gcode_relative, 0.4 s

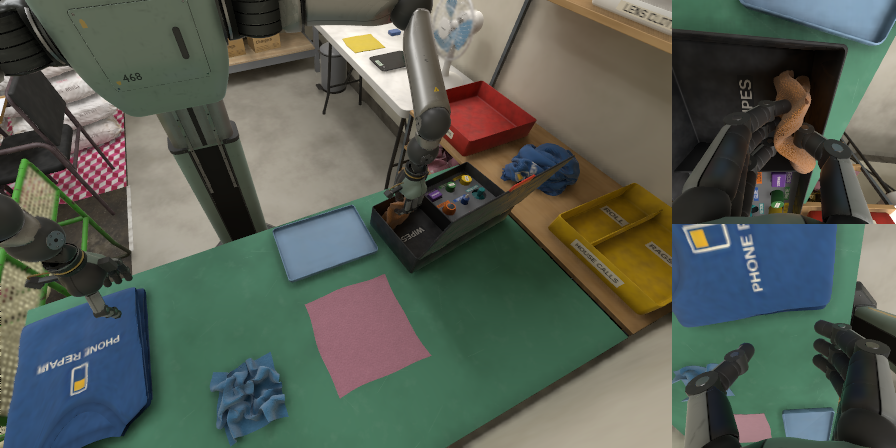R 420 -253 159, 0 0 -100, -100 0 0, 69, tips 0 -45 145, 23 42 147, 0 42 147, -23 42 147. L 372 532 91, -5 -1 -100, -99 -16 5, 1, tips 0 10 145, 23 -1 145, 0 -9 149, -23 3 145. Base. Camera 863 121 820, -55 21 -81, 36 93 0

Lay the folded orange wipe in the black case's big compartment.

T1 G91 G1 X0.4 Y-0.2 Z-0.2 A0.0 B0.0 C0.0 S69.8
T2 G91 G1 X16.0 Y2.0 Z-20.1 A-0.7 B4.9 C-0.1 S0.0
